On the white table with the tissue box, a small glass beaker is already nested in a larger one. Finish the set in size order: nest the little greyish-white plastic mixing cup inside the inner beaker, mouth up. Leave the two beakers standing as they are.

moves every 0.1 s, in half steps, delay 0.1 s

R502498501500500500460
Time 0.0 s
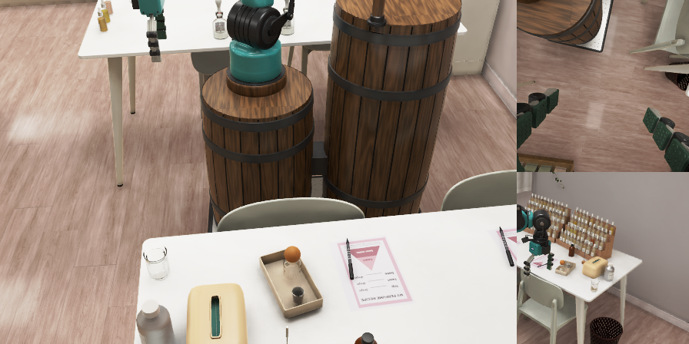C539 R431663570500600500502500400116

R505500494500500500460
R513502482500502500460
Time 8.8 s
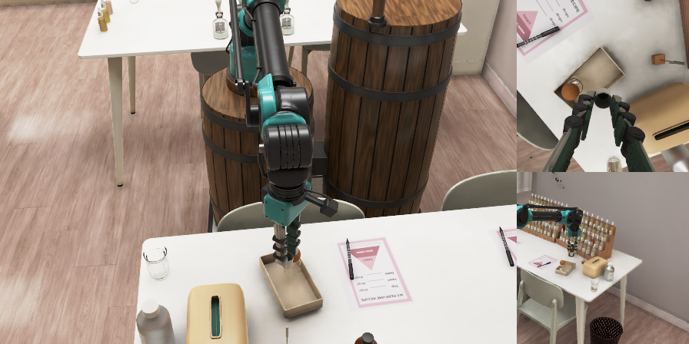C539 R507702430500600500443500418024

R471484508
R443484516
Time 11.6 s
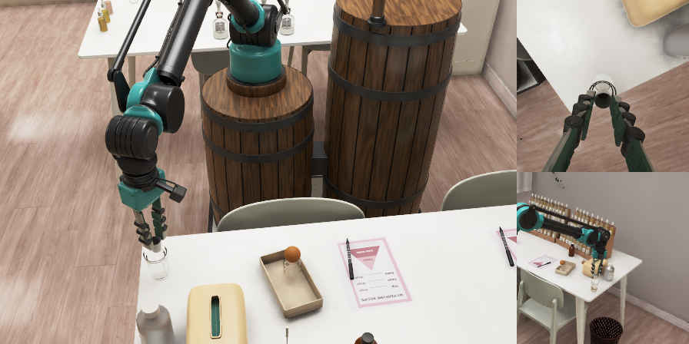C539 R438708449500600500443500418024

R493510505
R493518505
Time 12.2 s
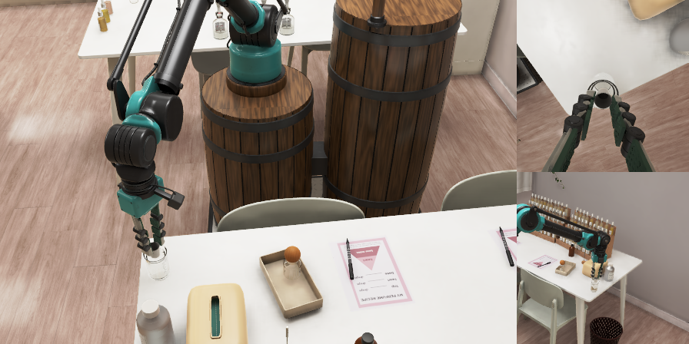C539 R437714449500600500443500418024

R501510503
R502506501500498500510
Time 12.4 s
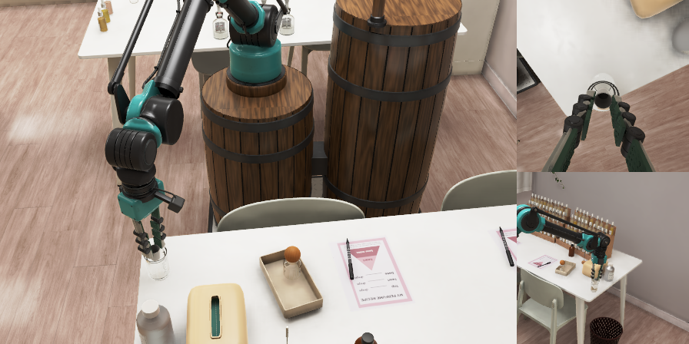C539 R437716450500600500443500418024

hold
R502498501500500500500
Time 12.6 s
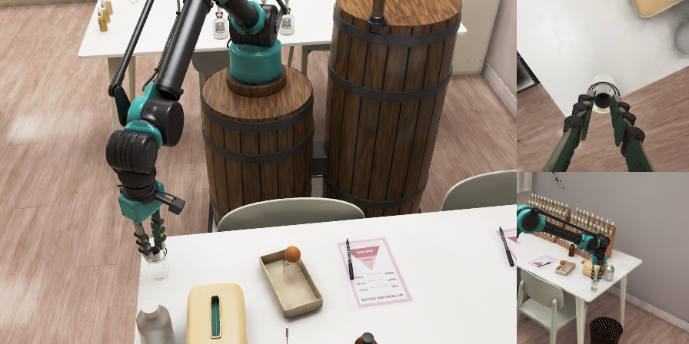C539 R437717450500600500444500417024

hold
hold
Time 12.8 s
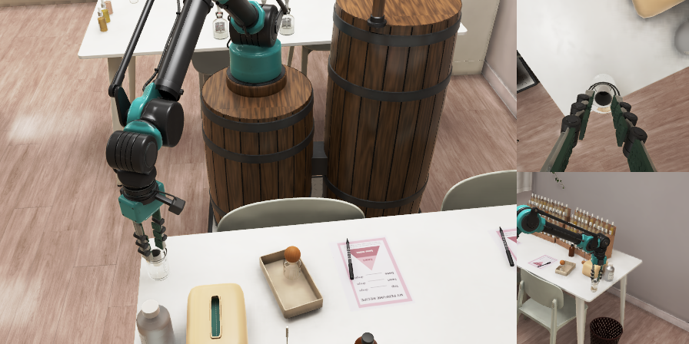C539 R437717449500600500444500417032

R499500502
hold
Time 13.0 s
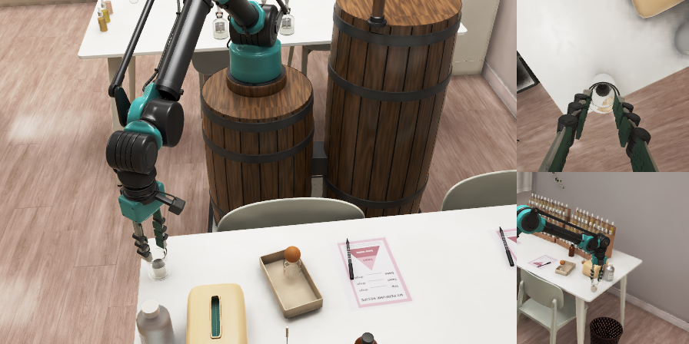C539 R437717449500600500444500417034

hold
hold
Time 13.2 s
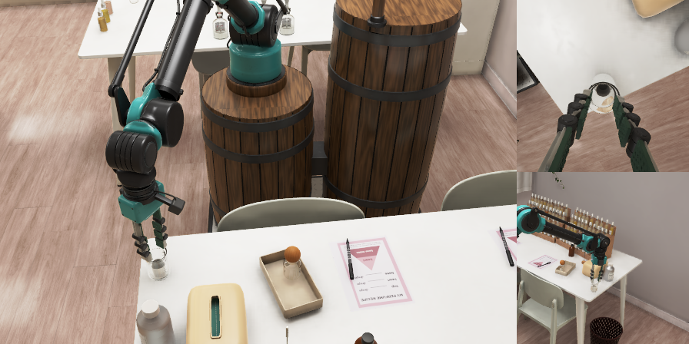C539 R436717449500600500444500417034

R502488501
R502474501
R501450503
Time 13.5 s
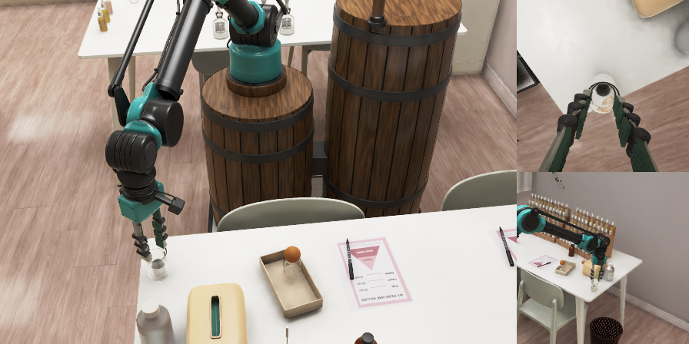C539 R436717449500600500444500417034

R501430503499500502536
R501420503
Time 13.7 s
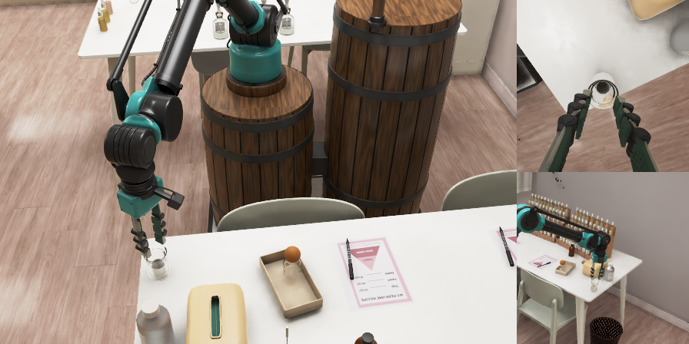C539 R437712449500600500444500417034

R502424501
R501444503
